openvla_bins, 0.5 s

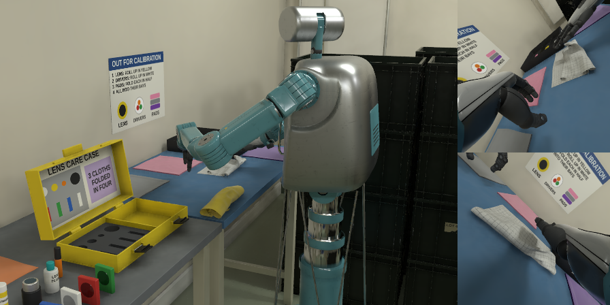R 61 46 2241, -27 89 36, -88 -38 29, 29, tips 56 104 75, 26 141 100, 4 153 102. L -154 46 2041, -4 87 50, 14 50 -86, 40, tips 15 -19 124, 21 -74 125, 4 -74 125. Base. Camera 1462, 1 -97 -26

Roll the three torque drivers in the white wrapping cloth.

131 147 131 134 124 141 77 128 128 128 128 128 128 128 128 128 128 128 128 128 128 128 106 128 128 128 128 128 128 128 128 128 128 128 128
